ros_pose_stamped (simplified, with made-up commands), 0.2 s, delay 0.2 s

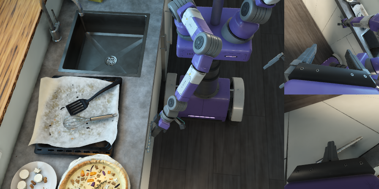R 575 -266 616, 38 -47 -80, 91 5 40, 0. L 388 242 917, 33 -66 -68, -65 -68 35, 94. Camera 1238 -130 2164, -49 -12 -86, -13 99 -7
right_pose: {position: {x: 0.5753, y: -0.2660, z: 0.6162}, orientation: {x: 0.690, y: 0.650, z: -0.026, w: 0.317}}
right_gripper: {position: 0.0000}
left_pose: {position: {x: 0.3880, y: 0.2424, z: 0.9171}, orientation: {x: 0.872, y: -0.280, z: 0.280, w: 0.290}}
left_gripper: {position: 0.0940}

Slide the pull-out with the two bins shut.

right_pose: {position: {x: 0.5751, y: -0.2473, z: 0.6191}, orientation: {x: 0.691, y: 0.649, z: -0.027, w: 0.317}}
right_gripper: {position: 0.0004}
left_pose: {position: {x: 0.3878, y: 0.2421, z: 0.9173}, orientation: {x: 0.872, y: -0.280, z: 0.280, w: 0.289}}
